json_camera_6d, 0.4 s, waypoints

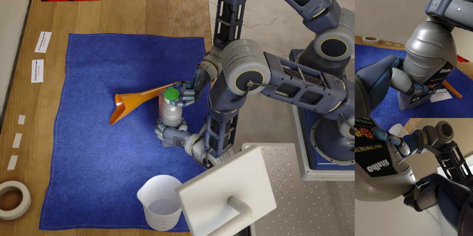R -18 -68 1260, -97 15 -17, 22 82 -53, 18, tips 12 22 103, 13 67 104, 5 39 53, -9 37 46. L -20 10 1363, -14 -52 84, 99 -8 11, 53, tips 13 -7 105, 17 -72 105, 3 -73 105, -11 -73 102. Camera 1250, 5 -55 -83
{"right": {"position": [-0.018, -0.068, 1.260], "rotation": [-0.061, 0.558, 0.828, 0.217, 0.817, -0.534], "gripper": 0.018, "thumb": [0.012, 0.022, 0.103], "index": [0.013, 0.067, 0.104], "middle": [0.005, 0.039, 0.053], "ring": [-0.009, 0.037, 0.046]}, "left": {"position": [-0.020, 0.010, 1.363], "rotation": [-0.010, -0.852, -0.523, 0.990, -0.081, 0.114], "gripper": 0.053, "thumb": [0.013, -0.007, 0.105], "index": [0.017, -0.072, 0.105], "middle": [0.003, -0.073, 0.105], "ring": [-0.011, -0.073, 0.102]}}

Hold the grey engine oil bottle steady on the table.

{"right": {"position": [-0.019, -0.067, 1.262], "rotation": [-0.047, 0.557, 0.829, 0.453, 0.752, -0.479], "gripper": 0.003, "thumb": [0.016, 0.062, 0.080], "index": [0.022, 0.013, 0.073], "middle": [0.005, 0.038, 0.052], "ring": [-0.009, 0.037, 0.046]}, "left": {"position": [-0.020, 0.010, 1.363], "rotation": [-0.015, -0.852, -0.524, 0.991, -0.084, 0.108], "gripper": 0.038, "thumb": [0.018, -0.059, 0.084], "index": [0.017, -0.040, 0.098], "middle": [0.003, -0.055, 0.101], "ring": [-0.010, -0.065, 0.102]}}
